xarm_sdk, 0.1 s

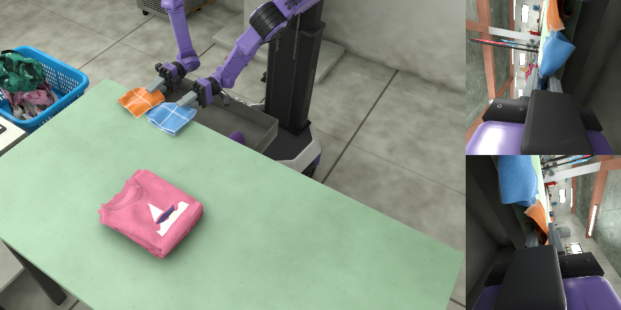R 581 -135 816, 99 9 -5, 5 0 100, 22. L 561 -2 814, 100 -8 -6, -6 1 -100, 23. Base. Camera 1268 846 1835, -49 -43 -76, -65 76 0
right.set_servo_cartesian([580.7, -134.9, 815.7, 92.8, -0.2, 95.2])
right.set_gripper_position(195)
left.set_servo_cartesian([561.3, -1.6, 813.8, -93.3, 0.5, -94.7])
left.set_gripper_position(205)
base.move(0.0, 0.0, 0.0)

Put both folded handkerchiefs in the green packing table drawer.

right.set_servo_cartesian([580.4, -135.3, 811.4, 92.8, -0.2, 95.2])
right.set_gripper_position(168)
left.set_servo_cartesian([560.9, -2.1, 809.7, -93.3, 0.4, -94.7])
left.set_gripper_position(150)
